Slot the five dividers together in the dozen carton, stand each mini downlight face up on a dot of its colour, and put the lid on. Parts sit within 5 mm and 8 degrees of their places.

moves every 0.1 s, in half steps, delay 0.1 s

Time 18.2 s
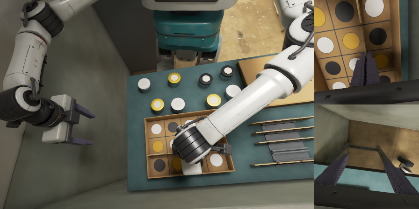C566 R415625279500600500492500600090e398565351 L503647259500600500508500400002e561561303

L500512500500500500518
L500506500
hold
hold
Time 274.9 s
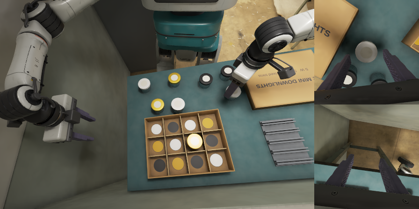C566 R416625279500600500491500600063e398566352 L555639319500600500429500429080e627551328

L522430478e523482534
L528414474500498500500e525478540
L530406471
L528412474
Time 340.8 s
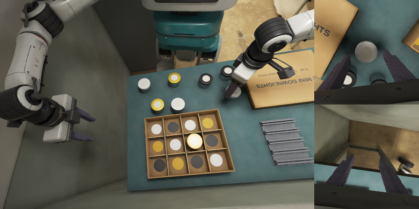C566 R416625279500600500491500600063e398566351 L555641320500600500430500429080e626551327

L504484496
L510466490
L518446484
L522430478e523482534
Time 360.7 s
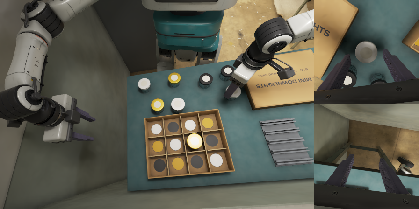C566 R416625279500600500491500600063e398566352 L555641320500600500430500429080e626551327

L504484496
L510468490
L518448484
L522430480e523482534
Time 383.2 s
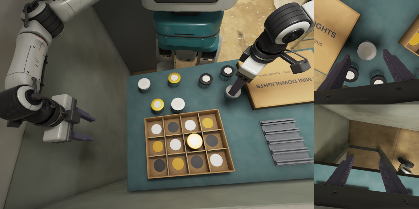C566 R416625279500600500491500600063e398566352 L556634319501600500430501429080e628548330

L494538506
L498520502
hold
hold
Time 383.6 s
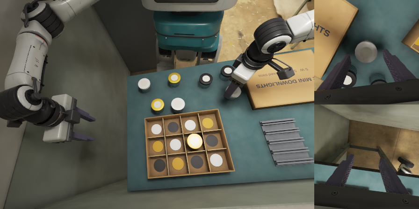C566 R416625279500600500491500600063e398566351 L555641320500600500430500429080e626551327

hold
L506484496
L510466490
L516446484e520484528
L522430478e525482534
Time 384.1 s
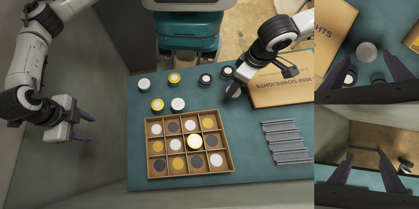C566 R416625279500600500491500600063e398566351 L556637319500600500430500429080e628551329

L526414474e525484536
L530406471e521484534
L528412474
L524426476
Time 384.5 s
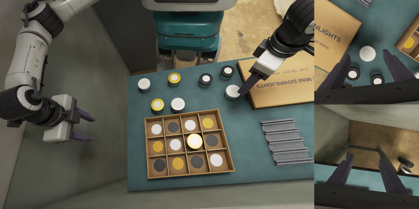C566 R416625279500600500491500600063e398566352 L561619313500600500430500429080e633547337

L518444482
L512464488
L506482494
hold
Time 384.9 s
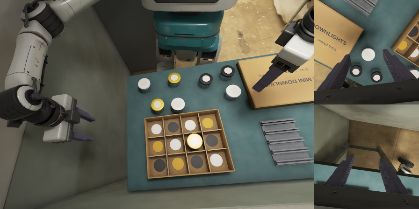C566 R416625279500600500491500600063e398566351 L565606310500600500430500429080e634546339

hold
hold
L494516506
L486534512
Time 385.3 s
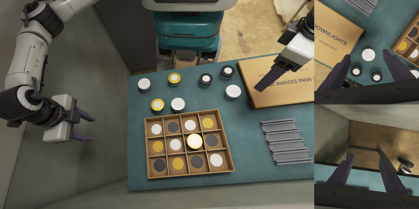C566 R416625279500600500491500600063e398566351 L565606309500600500430500429080e634546339

L478554520
L472570526e490504482
L469584533e486504476
L469590533e479508468
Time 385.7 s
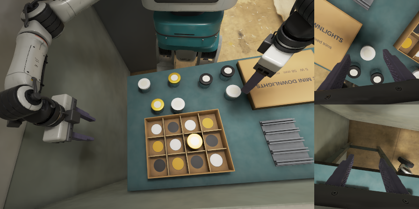C566 R416625279500600500491500600063e398566351 L560619314501600500430501429080e632547336

L474586526e477514466
L480574518e477516468
L488556510e486516478
L494538506e494512488
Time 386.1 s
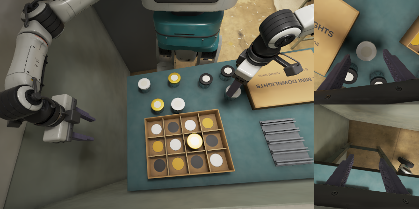C566 R416625279500600500491500600063e398566351 L555637319501600500430501429080e627549329

L498520502
L500506500
hold
hold
L504484496
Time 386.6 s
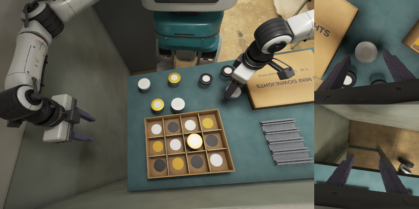C566 R416625279500600500491500600063e398566351 L555641320500600500430500429080e626551327

L510466490
L516446484
L522430480
L528414474
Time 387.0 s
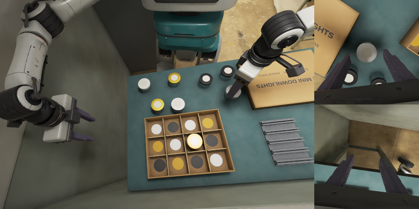C566 R416625279500600500491500600063e398566351 L557634318500600500430500429080e629550331

L529406469e521482534
L526412474e512478526
L522426478
L518446482
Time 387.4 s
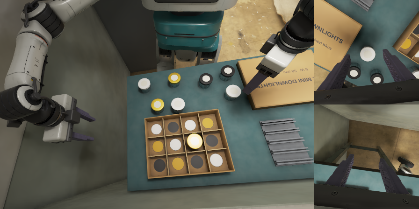C566 R416625279500600500491500600063e398566351 L563615312500600500430500429080e634546338

L512464488
L506482494
L502494498498500500500
hold
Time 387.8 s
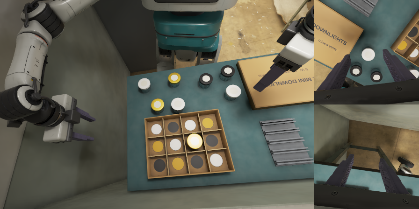C566 R416625279500600500491500600063e398566351 L565606309500600500430500429080e634545339

hold
L494516504
L488534512
L480554520
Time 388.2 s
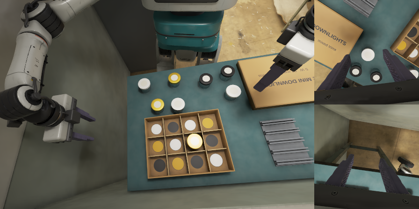C566 R416625279500600500491500600063e398566352 L565607310500600499430499429080e634546339

L472570526
L469586531e480504472
L469592533e475502468
L472586528
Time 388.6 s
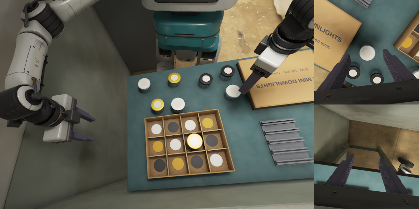C566 R416625279500600500491500600063e398566352 L560622315500600500430500429080e632547335

L480574520
L490556510
L494538504
L498520502
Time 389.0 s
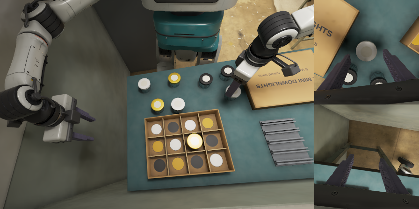C566 R416625279500600500491500600063e398566351 L555638320500600500430500429080e627550328

hold
hold
hold
L504484496
